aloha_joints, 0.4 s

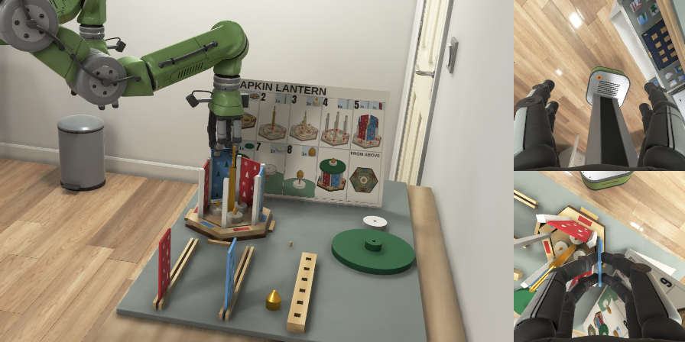R joints -6 14 23 69 129 135 54, 554 -152 163, 0 0 -100, 16 99 0, 0, tips 18 -6 146, 18 8 146, -18 8 147, -18 -7 146. L joints -6 -51 74 89 121 146 -131, 346 171 221, 0 0 -100, 20 -98 0, 126, tips 18 74 147, 18 -74 147, -18 -74 147, -18 74 147. Torso joints 833. Base. Camera -70 -1344 657, 48 79 -37, 87 -49 7
[-0.099, -0.892, 1.295, 1.550, 2.119, 2.549, -2.295, 1.00, 0.018, 0.074, 0.147, 0.018, -0.074, 0.147, -0.018, -0.074, 0.147, -0.018, 0.074, 0.147, -0.097, 0.251, 0.395, 1.211, 2.260, 2.358, 0.947, 0.00, 0.018, -0.006, 0.146, 0.018, 0.008, 0.146, -0.018, 0.008, 0.147, -0.018, -0.007, 0.146, 0.833, 0.000, 0.000, 0.000]

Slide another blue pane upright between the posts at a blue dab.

[-0.099, -0.892, 1.295, 1.550, 2.119, 2.549, -2.295, 1.00, 0.018, 0.074, 0.147, 0.018, -0.074, 0.147, -0.018, -0.074, 0.147, -0.018, 0.074, 0.147, -0.072, 0.248, 0.397, 1.205, 2.266, 2.359, 0.907, 0.00, 0.018, 0.007, 0.140, 0.018, -0.010, 0.136, -0.018, -0.013, 0.136, -0.018, 0.013, 0.136, 0.833, 0.000, 0.000, 0.000]
